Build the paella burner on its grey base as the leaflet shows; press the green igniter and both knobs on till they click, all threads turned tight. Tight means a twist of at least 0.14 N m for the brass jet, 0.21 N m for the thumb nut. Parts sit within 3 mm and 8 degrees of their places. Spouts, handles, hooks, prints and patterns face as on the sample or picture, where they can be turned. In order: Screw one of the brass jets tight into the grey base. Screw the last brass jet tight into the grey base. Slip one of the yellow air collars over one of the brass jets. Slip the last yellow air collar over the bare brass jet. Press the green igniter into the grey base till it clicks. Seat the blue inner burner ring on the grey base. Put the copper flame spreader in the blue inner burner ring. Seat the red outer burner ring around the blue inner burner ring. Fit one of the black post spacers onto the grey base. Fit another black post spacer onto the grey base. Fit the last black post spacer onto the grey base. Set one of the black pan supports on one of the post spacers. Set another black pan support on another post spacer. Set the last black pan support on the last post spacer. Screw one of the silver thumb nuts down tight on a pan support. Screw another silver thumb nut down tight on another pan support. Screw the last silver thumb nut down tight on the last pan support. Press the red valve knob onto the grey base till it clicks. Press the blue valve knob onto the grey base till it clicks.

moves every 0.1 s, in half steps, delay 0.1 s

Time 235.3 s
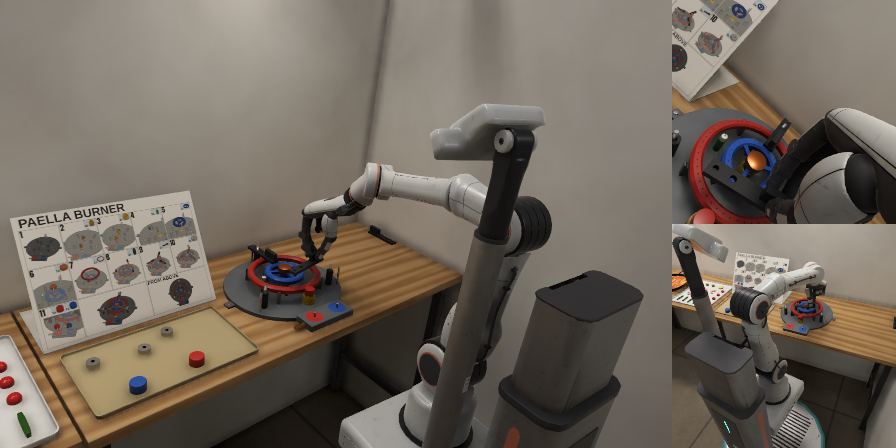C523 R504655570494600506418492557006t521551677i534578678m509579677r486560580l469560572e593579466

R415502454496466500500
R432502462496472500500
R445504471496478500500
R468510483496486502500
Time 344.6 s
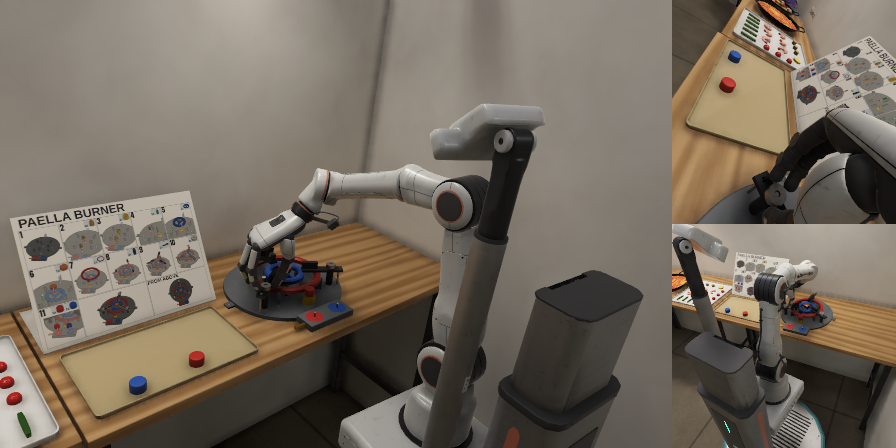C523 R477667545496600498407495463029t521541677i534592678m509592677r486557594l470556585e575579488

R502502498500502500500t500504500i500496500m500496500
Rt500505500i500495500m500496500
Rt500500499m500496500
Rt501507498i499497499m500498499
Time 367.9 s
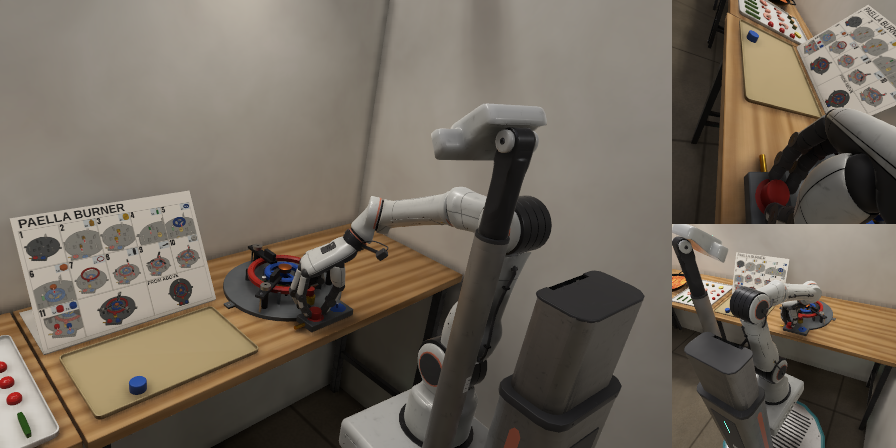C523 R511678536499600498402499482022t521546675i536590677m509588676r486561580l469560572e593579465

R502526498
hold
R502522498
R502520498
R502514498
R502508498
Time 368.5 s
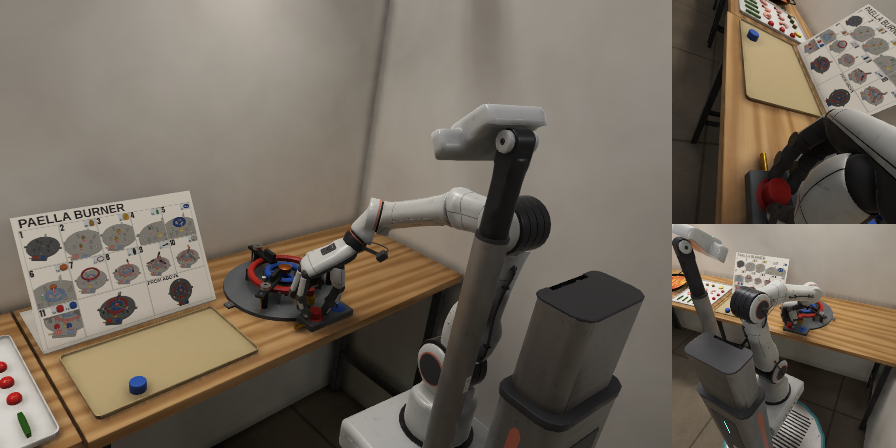C523 R511679536499600498402498482021t520547675i537590677m508587675r486561580l469560572e592579465

R502500498
R502494498
R502492498
hold
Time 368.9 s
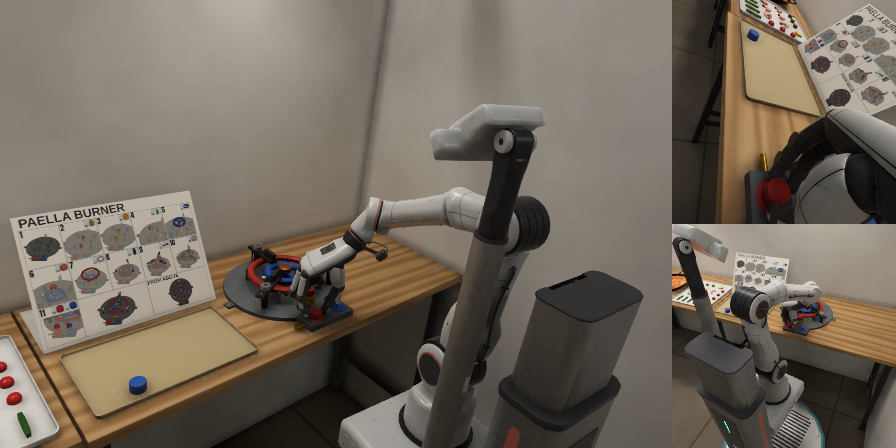C523 R511679536499600498402499482021t519547675i537590677m508587675r486561580l469560572e592580465

hold
R502496498t504524492i496487496m500490496
Rt500501500i500499500m500499500
Rt500499500i500501500m500501500
Rt500499500i500502500m500501500
Rt500499500i500502500m500502500
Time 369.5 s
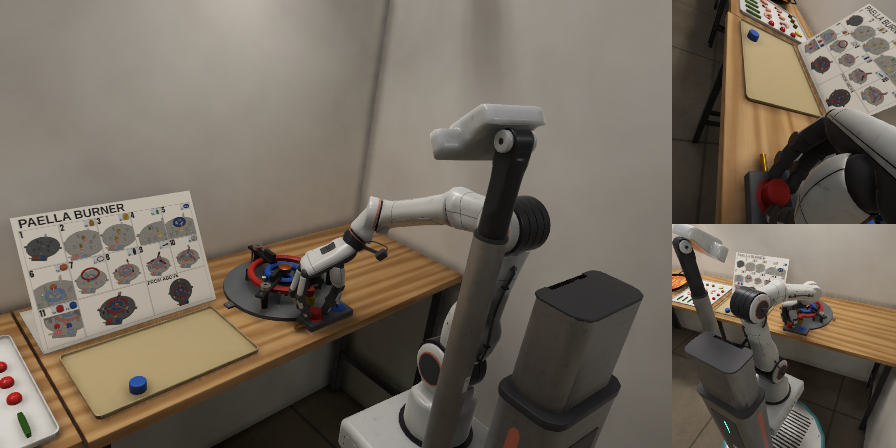C523 R511678536499600498402499482025t519544676i537592678m508589676r486561580l469560572e593579465

Rt500498500i500502500m500502500
Rt501490500i499507500m500509501r500497504l501497503
Rt502491501i498506500m501511501r500498504l500498504
Rt502494501i498503500r500497510l501497508
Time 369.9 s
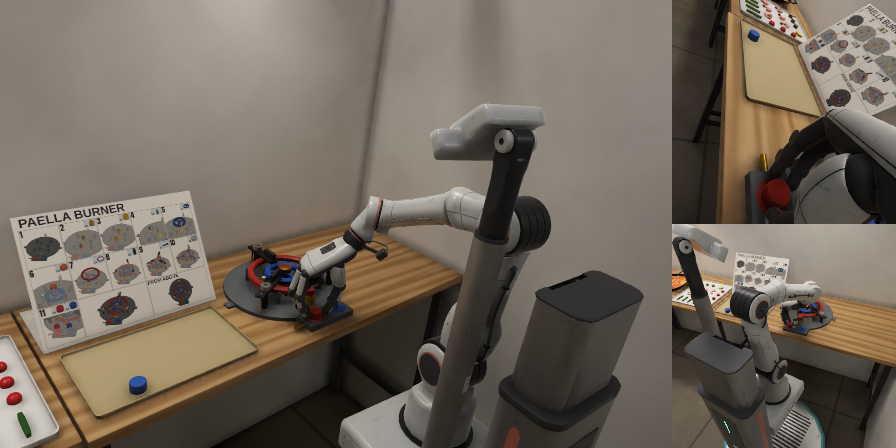C523 R511678536500600498402499482037t519538676i536598678m508595677r486559582l469558574e593579465

Ri498499500m501501501l501499504
R500498500r500500505l502497505
R500490500m500497500r500500503l501499504
R498478498t501498500i500502500m500501500r500500503
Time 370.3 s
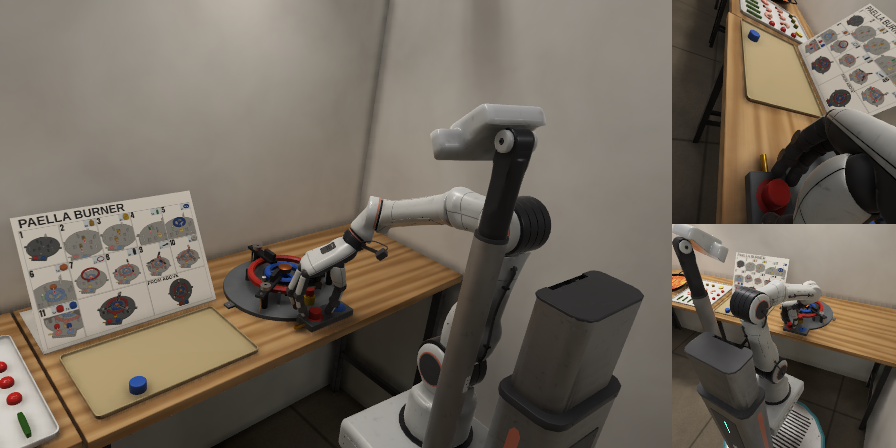C523 R511677536500600498402499482042t521535677i534598678m509599678r486558591l470555582e593580465

R487466487
R471462473r500499502l500501502
R450474454500502500500
R432490440l500500501
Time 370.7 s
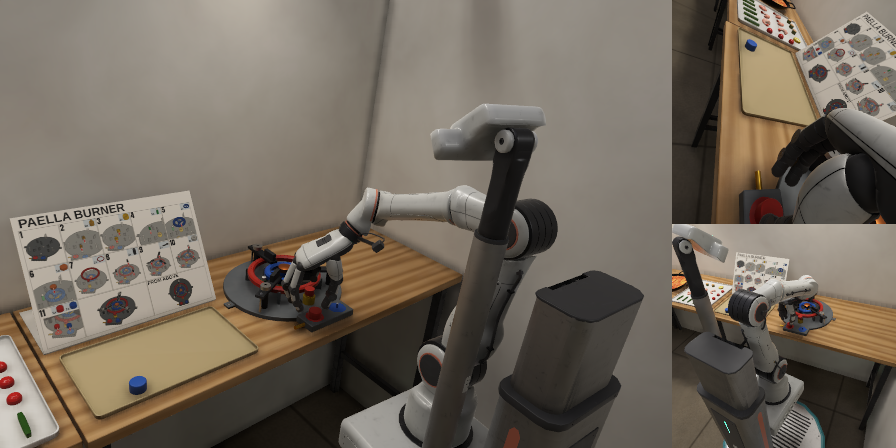C523 R506671532500600498402500482046t521533677i534600678m509600678r486557593l470555584e595580463

R424498433500502502500
R426500433
R423500431500502504500
R423500431
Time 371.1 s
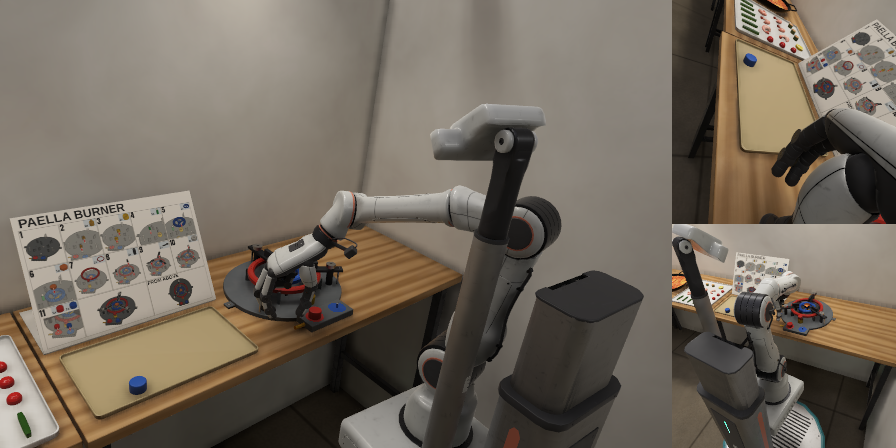C523 R490671517501600499401501484046t522533676i534600678m509600678r486557594l470555585e599580466

R426498433500502504500
R424500433
R426500433498504504500
R426500433
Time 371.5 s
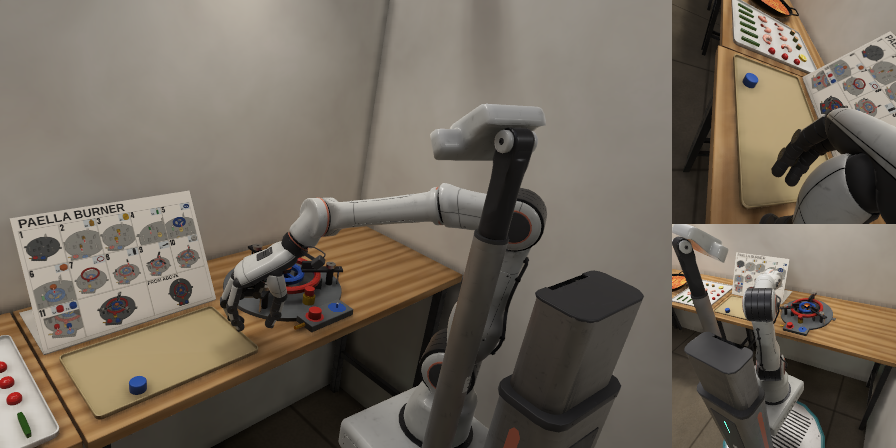C523 R471671501501600499401501486046t522533676i534600678m509600678r486557594l470555585e595579474

R426498433500502504500
R423500431
R424500433498502504500
R424500433
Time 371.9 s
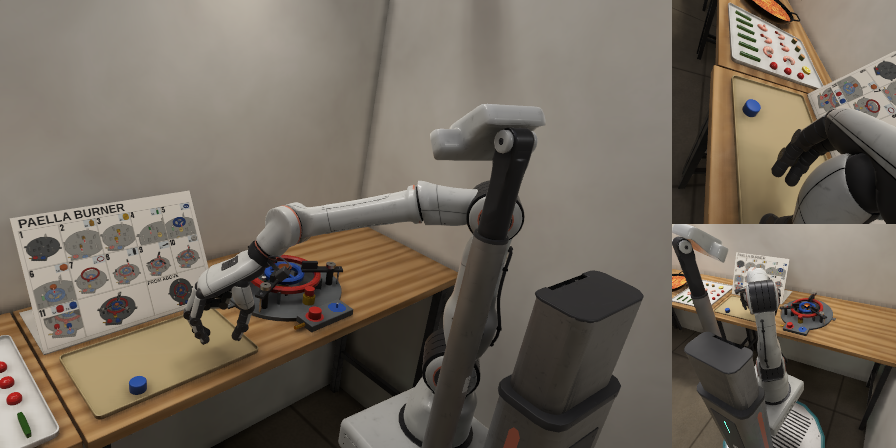C523 R456671488501600500401501487046t522533676i534600678m509600678r486557594l470555585e587578477

R423498431500502502500
R426500433500502502500
R423500431
R426500435498502504500
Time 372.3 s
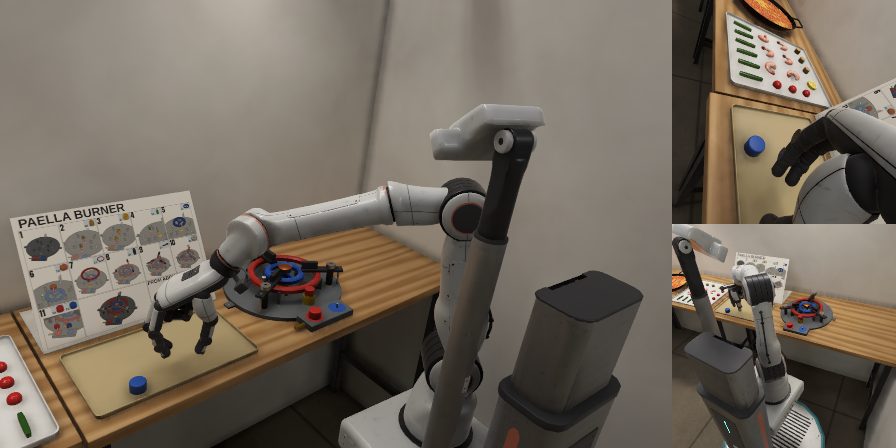C523 R439671474501600500401501488046t522533676i534600678m509600678r486557594l470555585e573579478

R434500442500504504500
R445500451
R461500465
R478500480
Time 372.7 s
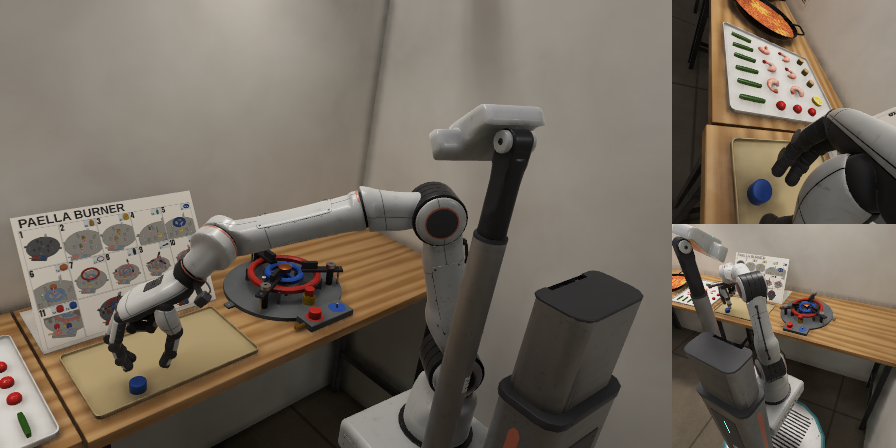C523 R425671461500600501401500490046t522533676i534600678m509600678r486557594l470555585e560582476

R491498493
hold
hold
hold
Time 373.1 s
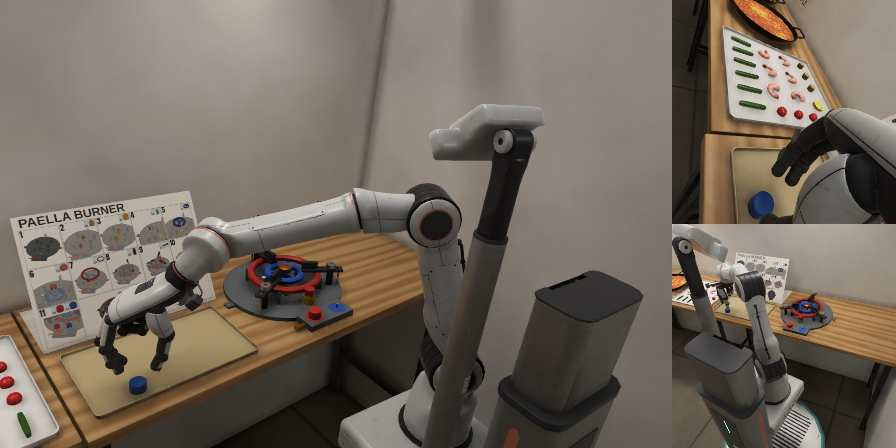C523 R423671460500600501401500490046t522533676i534600678m509600678r486557594l470555585e557583476

R500510502
R500520502
R500534502
R500542500t500502500i500497500m500497500
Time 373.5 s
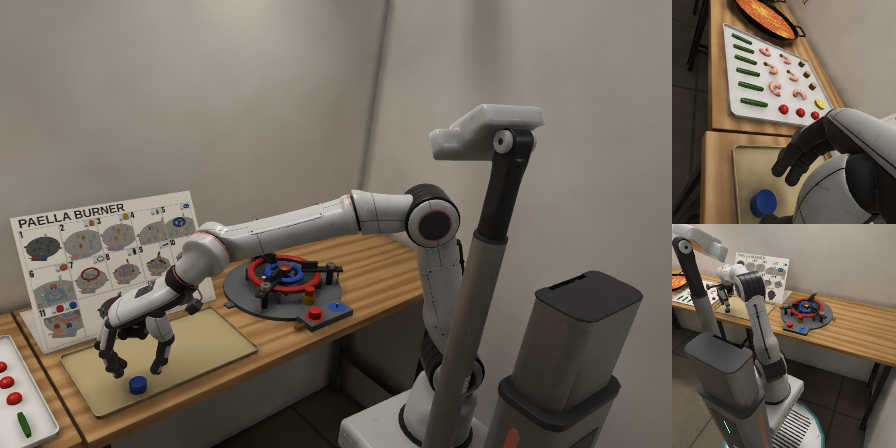C523 R423674460499600500401499490046t522533676i534600678m509600678r486557594l470555585e556583476

R500538500t500508500i500492500m500491500
R502524500t500512500i500488500m500488500
Rt500511500i500488500m500488500
R502502502t500510500i500489500m500493500
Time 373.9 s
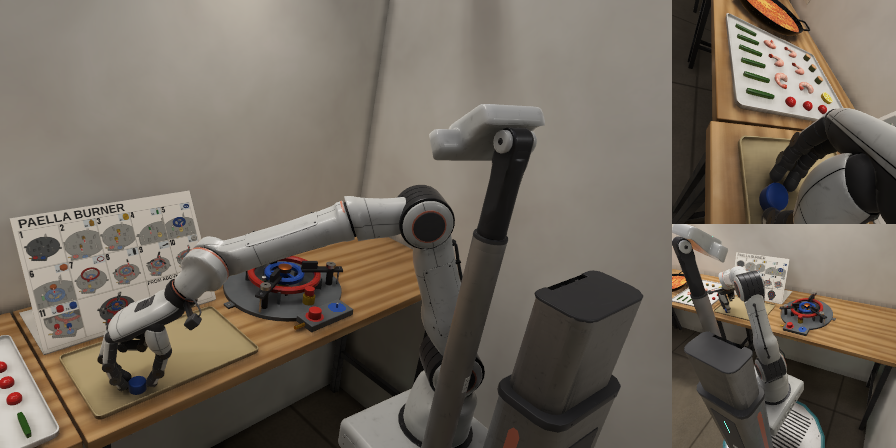C523 R423681460499600500401499490027t522542677i534590678m509590678r486557594l470555585e554584475

Rt500503499i499499499m499499499
Rt501511496i498497498m499496497r500501497l501501497
Rt502519494i498494497m499493496r500500496l501501496
R502498500t502519494i498491497m500491496r500500496
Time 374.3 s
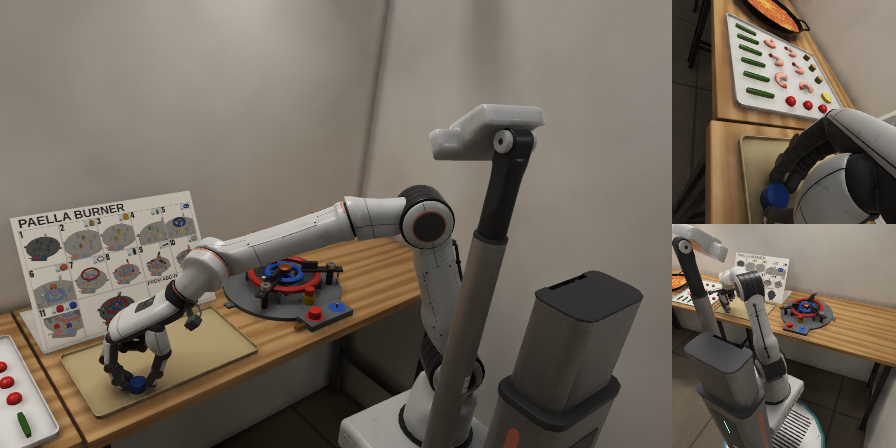C523 R423681460499600500401499490026t522543676i534590678m509589678r486557591l470556582e554584475

Rt502519495i498489497m500490497r500500496l501501496
Rr500500496
Rt501519495r500500496l501501497
Ri499490497r499501496l500501497
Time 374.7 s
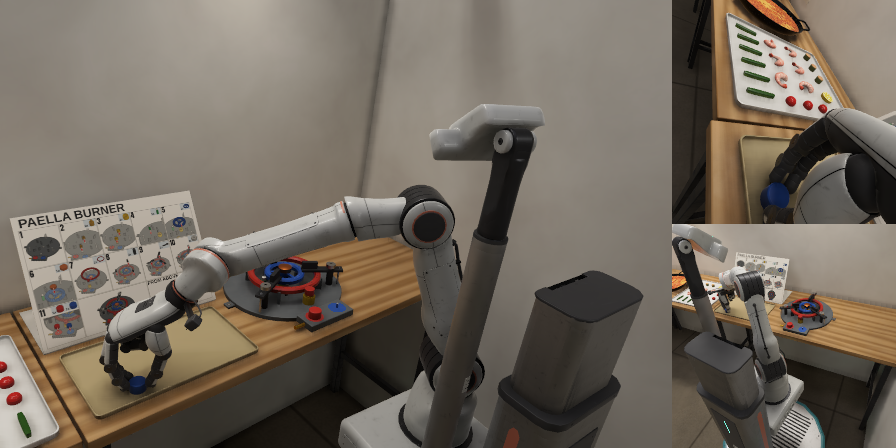C523 R423681460499600500401499490025t522543676i533589678m509589678r486557586l470557578e554584475

hold
R502488502r500501496l500501497
R502474502
R511454507r500501497l500501497
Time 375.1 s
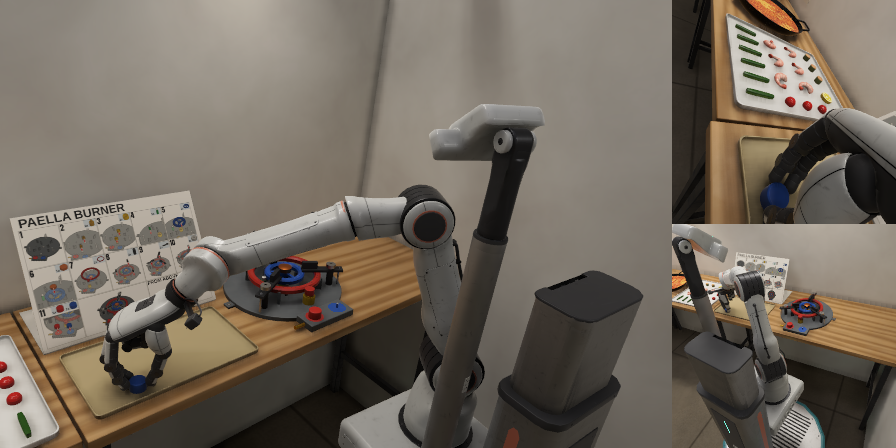C523 R423680460499600500401499490025t521543676i534589678m509589678r486558583l470558575e554584475

R522444518
R544450538r499502498
R565468556500502500500
R576486565
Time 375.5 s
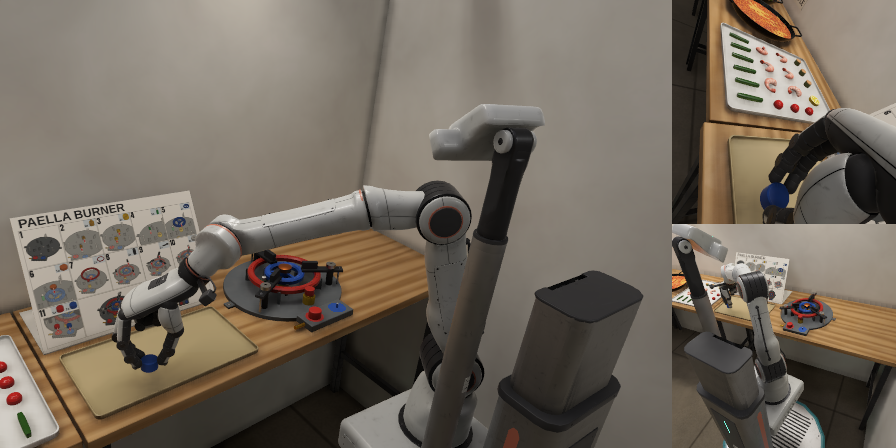C523 R429670466499600500400499490025t521543676i534589678m509589678r486559580l469559573e561581477

R579494571500502498500r500502499
R579500571
R581500571
R581500569500502498500
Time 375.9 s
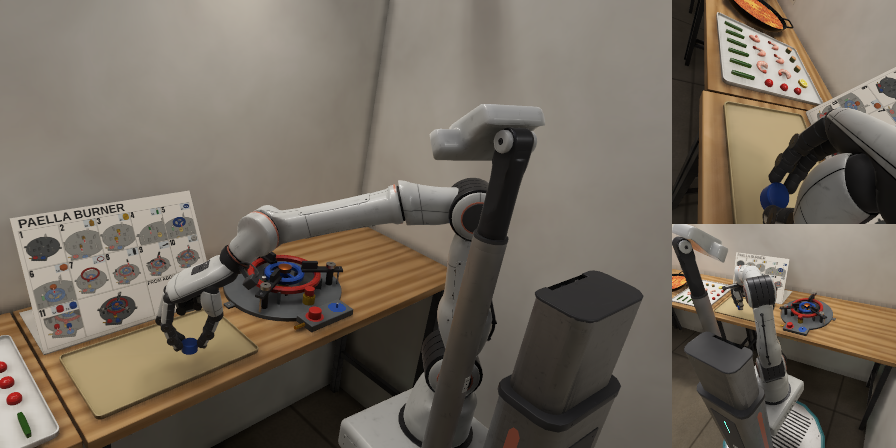C523 R448669482498600500400498491025t521543676i534589678m509589678r486561579l469559572e581578478

R581500571
R583500573
R581500571502502496500
R581502571
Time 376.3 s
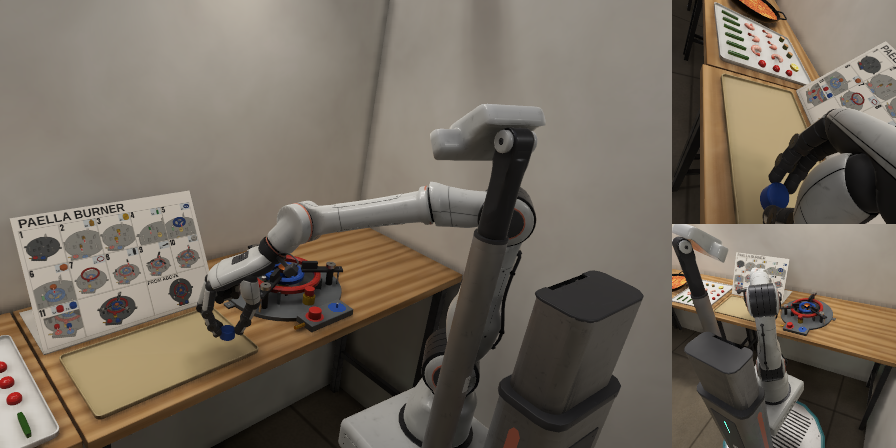C523 R466668497498600500400498493025t521543676i534589678m509589678r486561579l469559572e595579475

R581502571
R581500571
R581500571502502496500
R581500573
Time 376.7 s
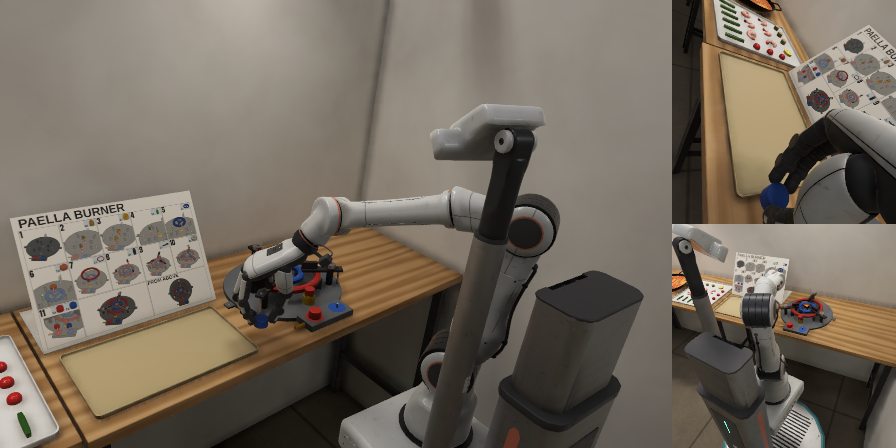C523 R481669510498600500400498493025t521543676i534589678m509589678r486561579l469559572e601580469

R579500571
R579500571500502496500
R581502571
R581502571502502496500
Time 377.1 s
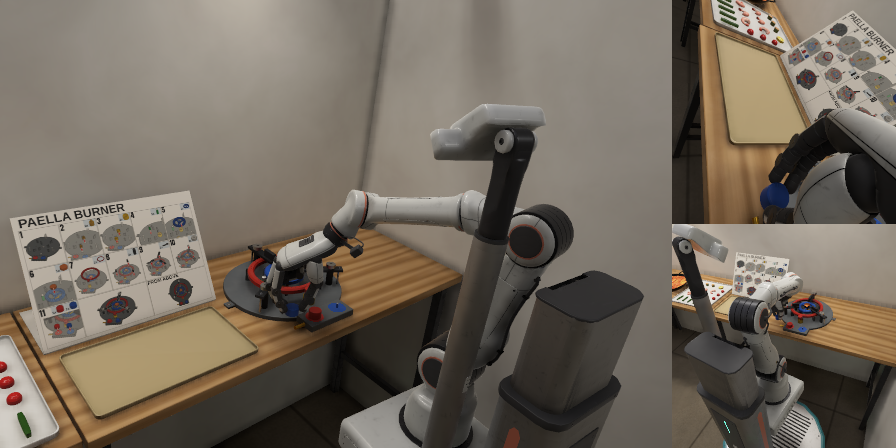C523 R500669527498600500400498495025t521543676i534589678m509589678r486561579l469559572e602582459

R581500573502502496500
R579500571
R579502571500502496500
R570504562
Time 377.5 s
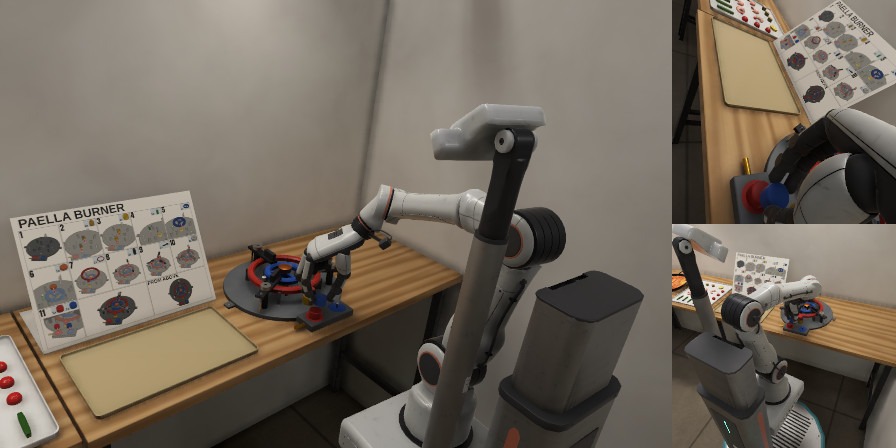C523 R515668540498600500400498496025t521543676i534589678m509589678r486561579l469559572e597581457

R557508551
R535516533
R515520515
R504514504
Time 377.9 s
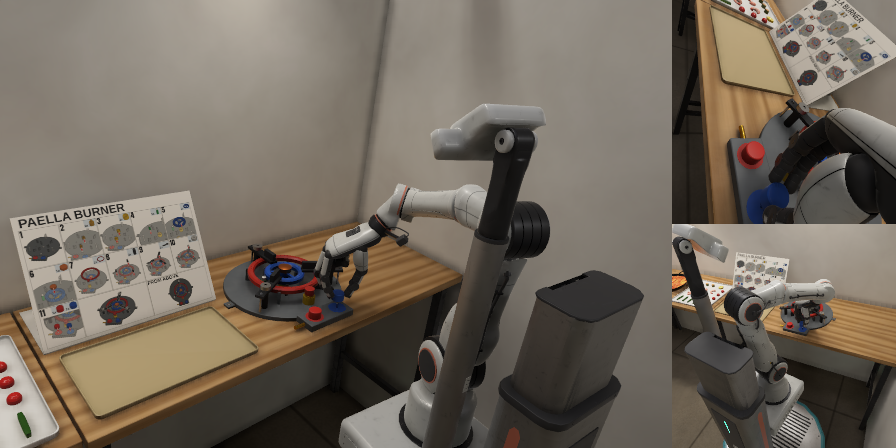C523 R525671549498600500400498497025t521543676i534589678m509589678r486561579l469559572e591580461

hold
hold
hold
R500504500502500500500
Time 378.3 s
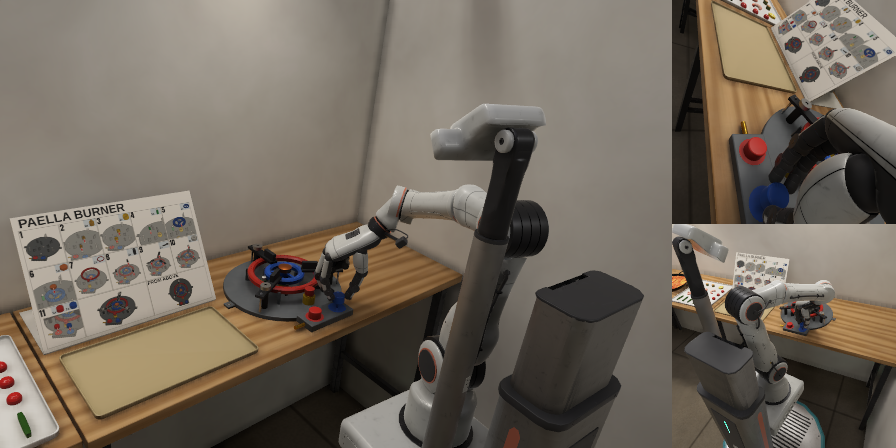C523 R525672549499600500400499497025t521543676i534589678m509589678r486561579l469559572e591580461

R500508500504500498500
R500508498
R500510498502500500500
R502510500
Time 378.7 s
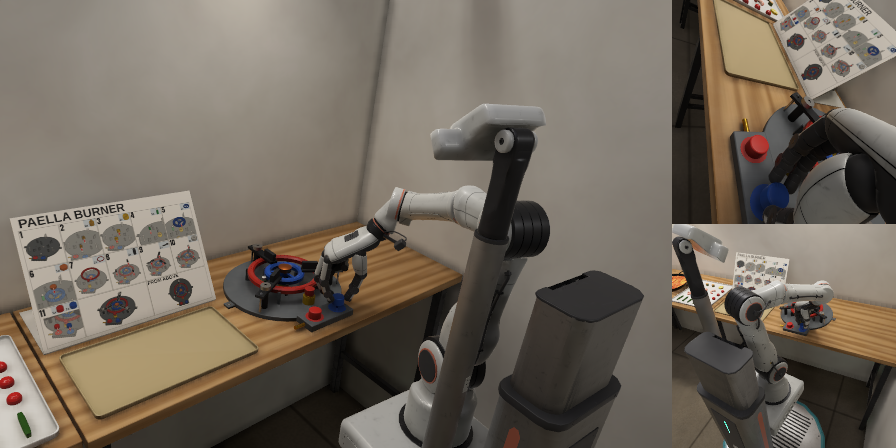C523 R525674549501600502400501497025t521543676i534589678m509589678r486561579l469559572e591580461

R502508500
R502504500
hold
hold
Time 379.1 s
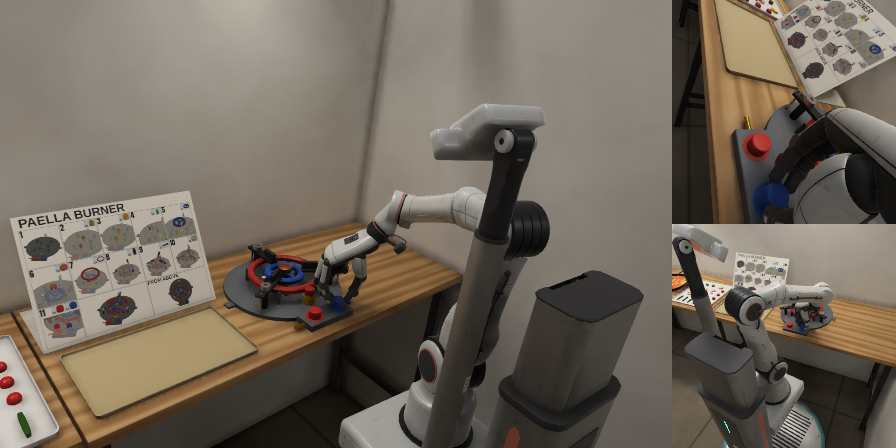C523 R525675549500600502400500497025t521543676i534589678m509589678r486561579l469559572e591580461

R500506500t502524492i497488496m499488494r499500500
R500512500t504539485i496480493m499480491r499500501l500500501
R502516500t506548479i496475491m499476488
R502514500t505548478
R502518500t505549478i496475490m498476488r500500499l501500499
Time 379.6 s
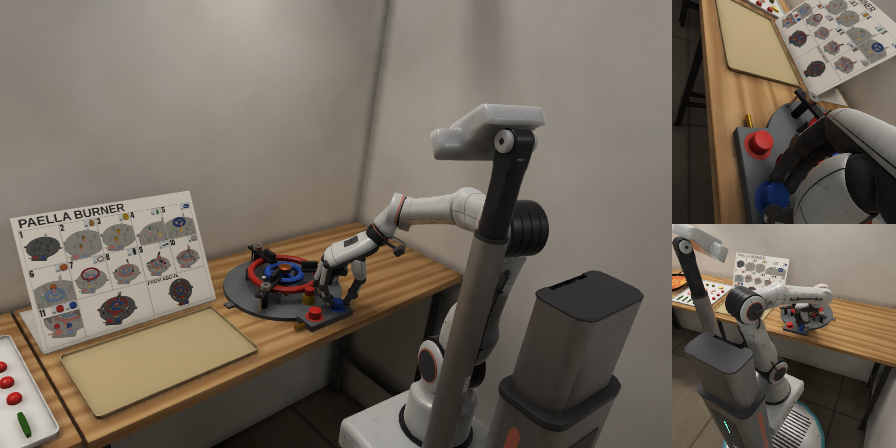C523 R525677549500600502400500497023t522544676i534588678m509588677r485561580l468559573e591580462

R502522500
R502528500
R500530500500500498500
R500530500
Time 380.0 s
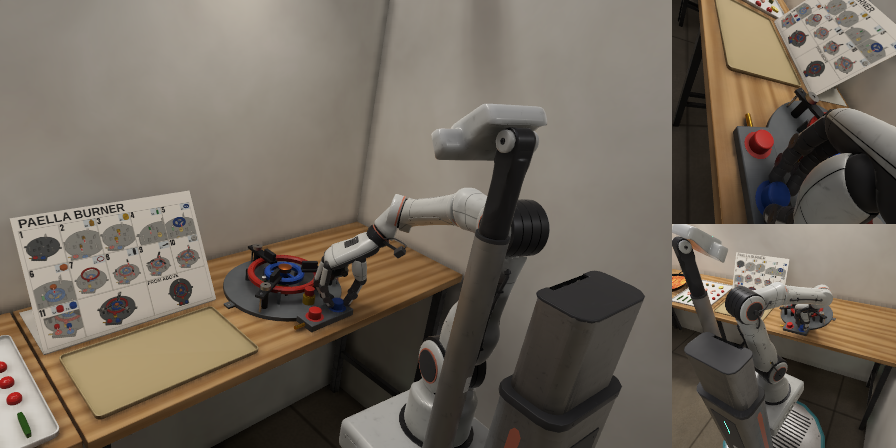C523 R525678549500600502400500497022t521544676i534588677m506586676r486560579l469559572e591580462

hold
hold
hold
R502516500
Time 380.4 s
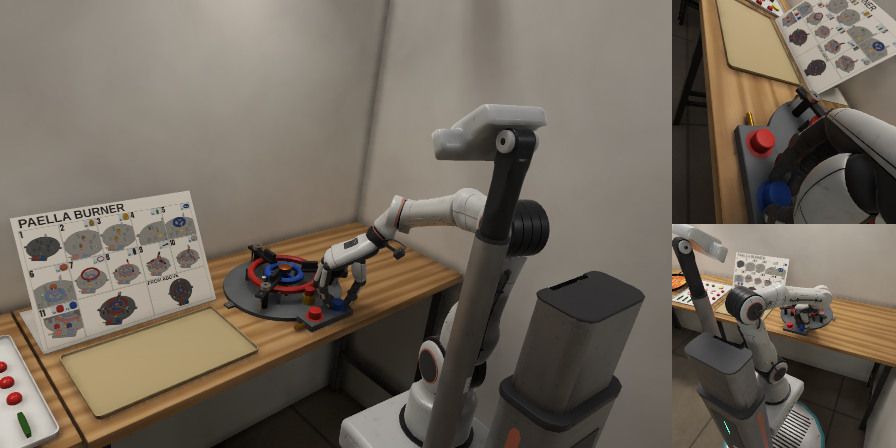C523 R525678549500600503400500497022t521544676i534588677m506586675r486560579l469559572e591580462

R502504500i495476491m501479491r500501500
R500496500
R500490500
hold
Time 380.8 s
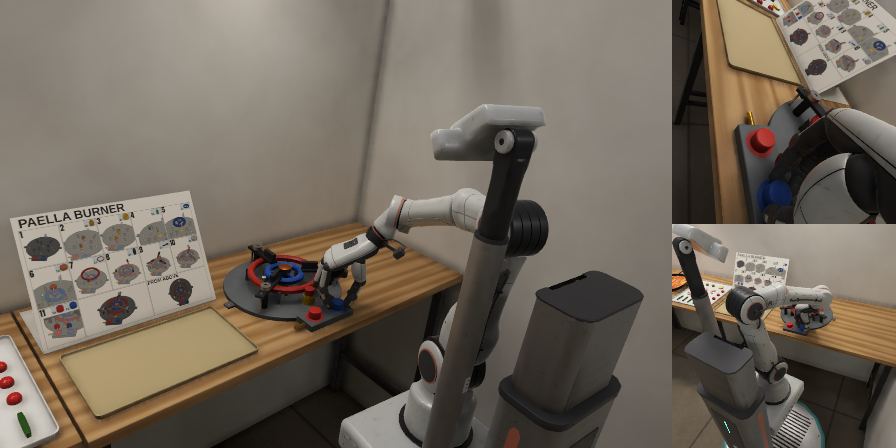C523 R525678549501600503400501497022t521544676i534588678m506586676r486561579l469559572e591580462

R500492500
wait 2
Rt503526492i498487496m501489496
R500494500t500501500i500499500m500499500
Rt500499500i500501500m500501500
Rt500499500i499502500m500502500
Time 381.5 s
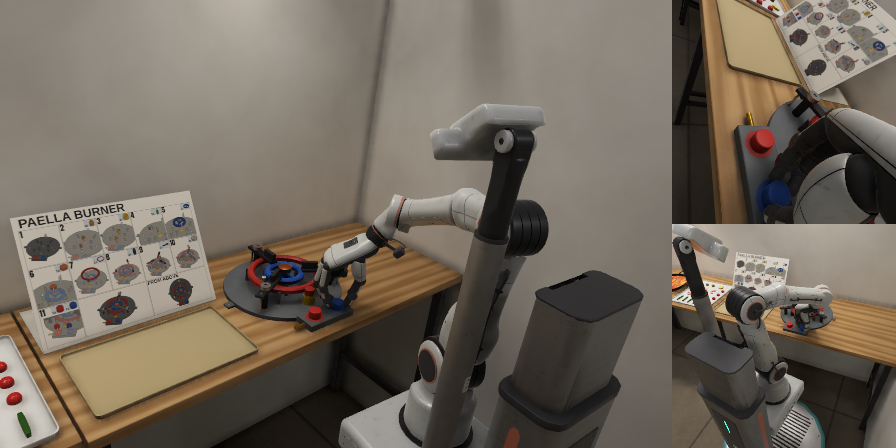C523 R525678549500600502400500497024t522543677i535589678m506586677r486561580l469559572e591580462

Rt500499499i499502499m500502499
Rt500499499i500502499m500502499
Rt500492499i500508499m501510500r500497504l501498504
Rt500493500i500508500m502510501r500496505l500498504
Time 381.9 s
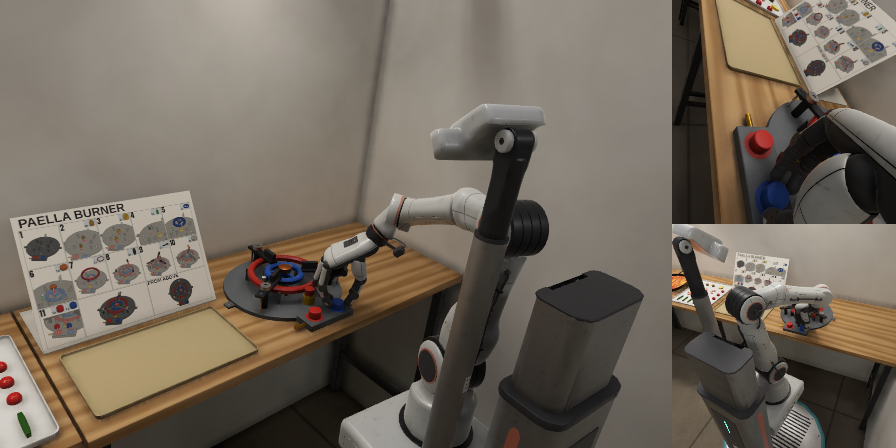C523 R525677549500600502400501497029t521540676i534592678m506589676r486561580l469559572e591580462

Rt500495501i500504501m502507502r500498509l501497508
Rt500500501r500499506l500499505
Rl500500504
Rm501500500r500500503l501500502
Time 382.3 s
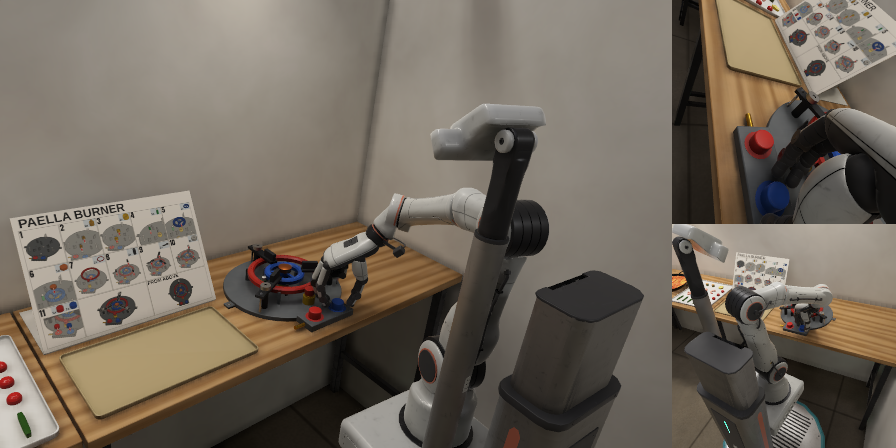C523 R525677549501600502400501497044t521534677i534599678m508598678r486558588l469556580e591580462

Rr500500503l501500502
R502502500r500500503l501500502
Rr500500503l500500502
R500500500
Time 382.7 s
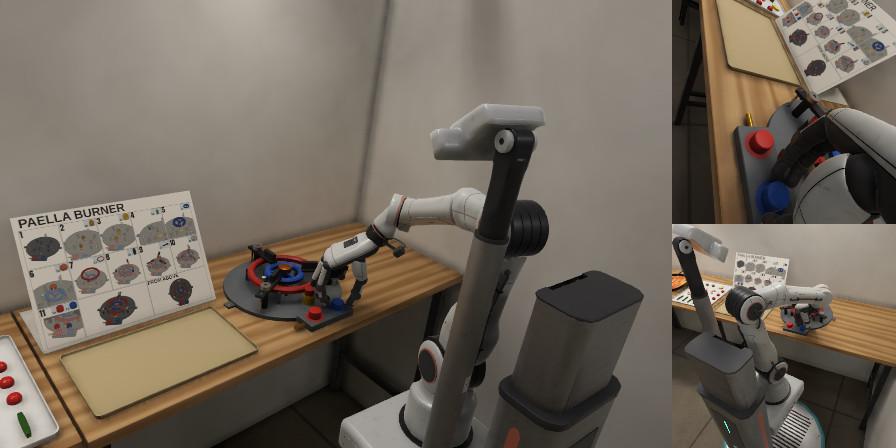C523 R525678549501600502400501497042t521535677i534598678m509598678r486557592l470556582e591580462

Rl500499501
Rl501499501
R502494500
R502482500
R500462500
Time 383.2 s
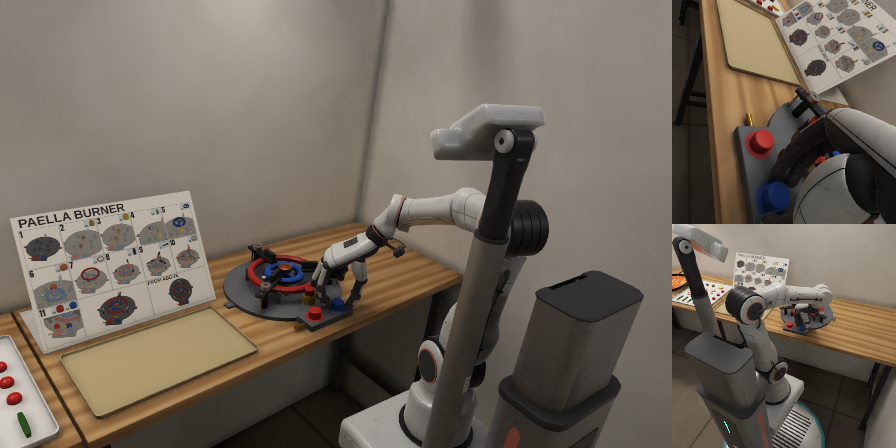C523 R525677549501600502400501497042t521535677i534598678m509598678r486557594l470555584e591580462

R500442500
R500424500
R502412500
R502412502
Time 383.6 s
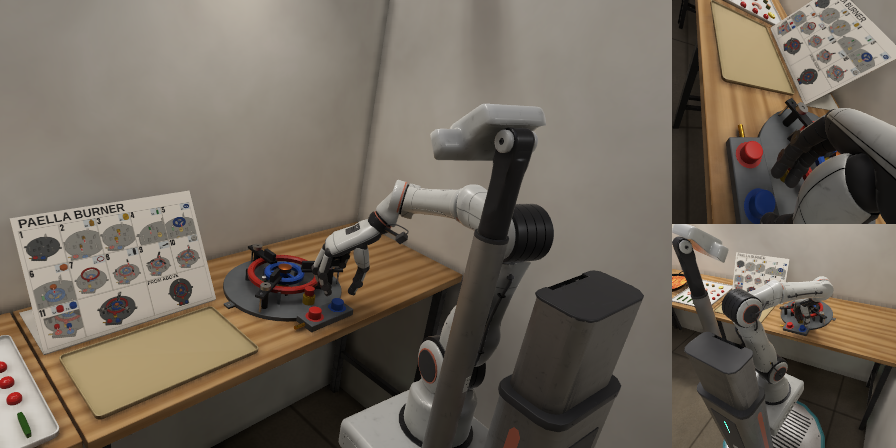C523 R525663549500600503400500497042t521535677i534598678m509598678r486557594l470555585e592581457

R500418502
R500434500
R500456500
R500476500
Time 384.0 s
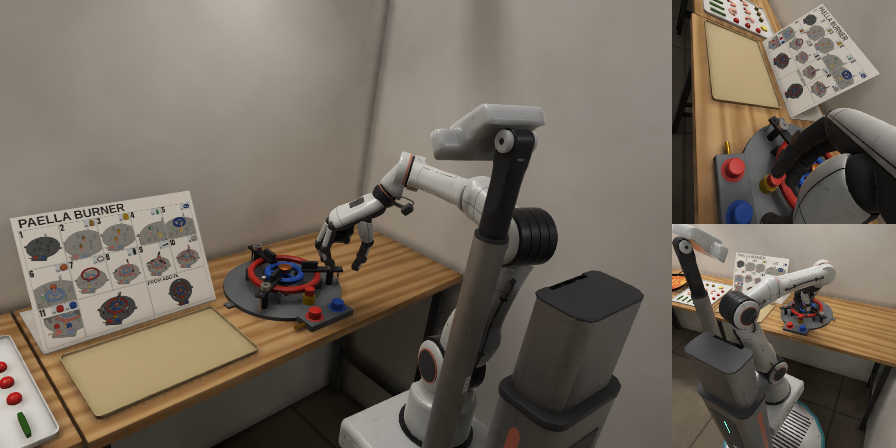C523 R525648549500600503400500497042t521535677i534598678m509598678r486557594l470555585e593581456

hold
hold
hold
hold
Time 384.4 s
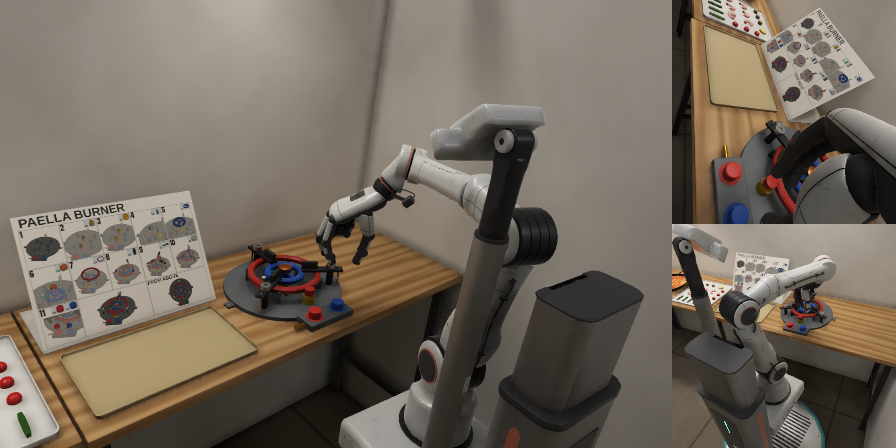C523 R525645549500600502400501497042t521535677i534598678m509598678r486557594l470555585e593581456

hold
hold
hold
hold
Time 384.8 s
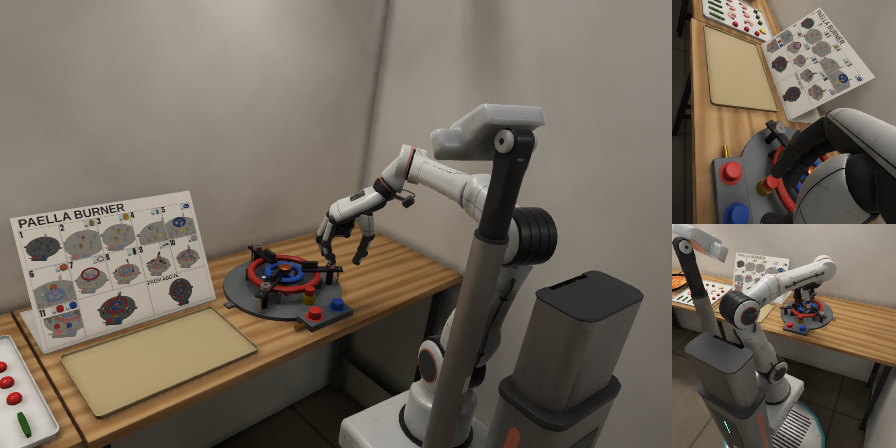C523 R525645549501600502400501497042t521535677i534598678m509598678r486557594l470555585e593581456

hold
hold
hold
hold
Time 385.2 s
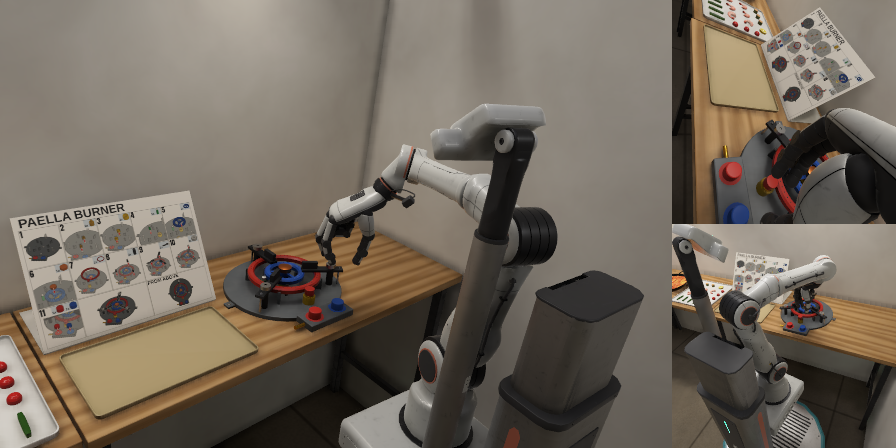C523 R525645549501600502400501497042t521535677i534598678m509598678r486557594l470555585e593581456

done
